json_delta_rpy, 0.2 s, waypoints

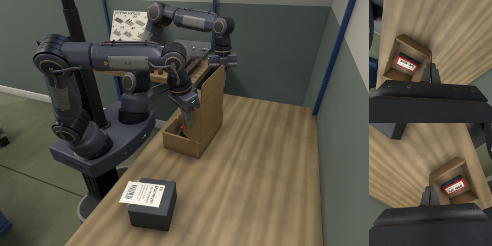R 503 -83 1028, 9 16 -98, -87 49 0, 2. L 502 219 1029, 9 -15 -98, 87 49 0, 2. Base. Camera 809 -653 1471, -40 72 -57, 88 47 -3

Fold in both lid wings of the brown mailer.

{"right": {"position": {"x": -10.8, "y": 9.4, "z": 0.4}, "rotation": {"roll": -0.4, "pitch": 0.6, "yaw": -17.0}, "grip": 0.00}, "left": {"position": {"x": -10.8, "y": -9.8, "z": 0.8}, "rotation": {"roll": -0.2, "pitch": 0.2, "yaw": 17.1}, "grip": 0.00}, "base": {"forward": -0.1, "left": -0.1, "turn_left": 0.0}}
